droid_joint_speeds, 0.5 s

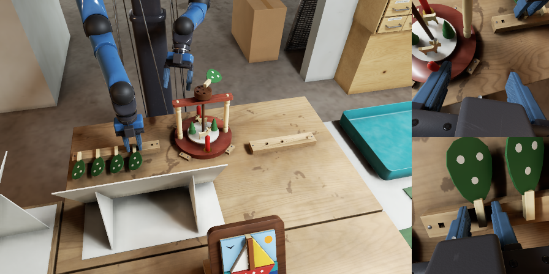R joints -19 31 52 -1 -77 12, 603 -39 903, 11 2 -99, 12 -99 0, 32. L joints -15 -26 129 1 -61 -1, 411 127 1020, 64 -18 -74, -27 -96 0, 78. Torso joints 830. Base. Camera 1407 154 1735, -71 6 -71, 8 100 0

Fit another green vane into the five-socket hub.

[0.00, 0.00, 0.00, 0.00, 0.00, 0.00, 1.00, 0.00, 0.00, 0.00, 0.00, 0.00, 0.00, 0.17, 0.000, 0.000, 0.000, 0.000]
